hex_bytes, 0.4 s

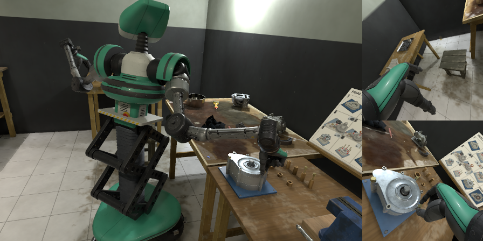R 338 477 694, 0 100 1, 70 0 72, 5, tips 16 33 125, 16 61 126, 7 45 71, -10 41 64, -22 40 58. L -686 355 1649, 0 100 0, -50 0 -86, 96, tips 15 12 123, 21 -106 124, 4 -106 125, -13 -107 122, -28 -104 102. Base. Camera 581, 2 39 92, 100 -6 0

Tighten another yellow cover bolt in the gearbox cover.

800800800800800800FFF77A85480188B7A7801800800800800800800800800800800800800800800800000800800800800800800800800800800800800800800800800800800
